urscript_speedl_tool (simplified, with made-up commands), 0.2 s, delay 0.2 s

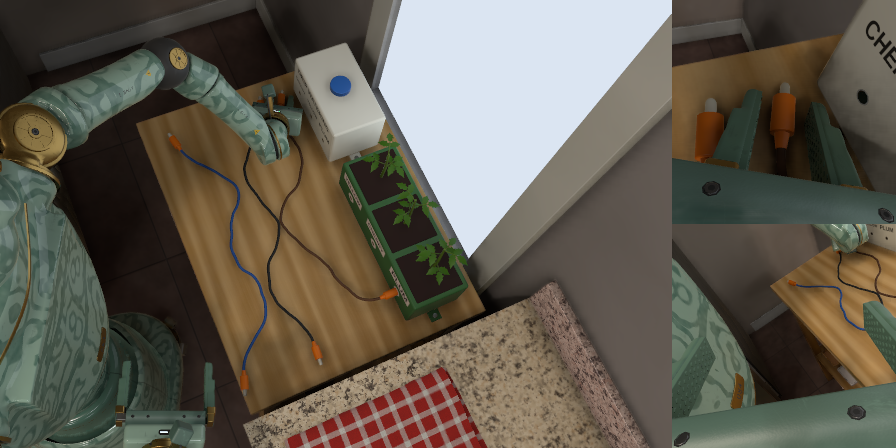R -157 1114 185, -7 30 95, 99 16 2, 110. L 2 1444 866, 10 55 83, 99 0 -11, 33. Base. Camera 1460, 8 93 36, 100 -9 0

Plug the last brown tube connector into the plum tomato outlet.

right: speedl(in_tool([0.000, 0.000, 0.000, 0.00, 0.00, 0.00]), a=5)
right: rq_move(0)
left: speedl(in_tool([0.008, 0.004, -0.012, -0.03, 0.00, 0.02]), a=5)
left: rq_move(255)
set_base([0.000, 0.000, 0.00])
